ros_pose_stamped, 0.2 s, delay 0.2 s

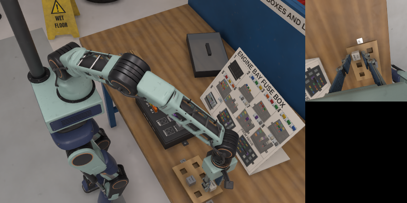R 342 -521 59, 0 1 -100, -100 -1 0, 42. Base. Camera -72 -873 1156, 28 56 -78, 89 -45 -1
pose: {position: {x: 0.3416, y: -0.5214, z: 0.0588}, orientation: {x: -0.709, y: 0.705, z: 0.006, w: 0.004}}
gripper: {position: 0.0420}
base: {forward: 0.0000, left: 0.0000, turn_left: 0.000}

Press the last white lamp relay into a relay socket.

pose: {position: {x: 0.3421, y: -0.5205, z: 0.0542}, orientation: {x: -0.711, y: 0.704, z: 0.005, w: 0.004}}
base: {forward: -0.0001, left: -0.0001, turn_left: 0.000}
